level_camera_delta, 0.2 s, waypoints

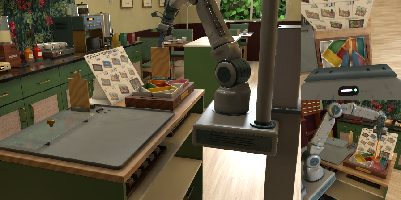R 47 200 1798, -31 94 12, 37 0 93, 8. Base. Camera 493, -1 28 96, 100 4 0

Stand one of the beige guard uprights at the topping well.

R533504542500500500492 B500500500
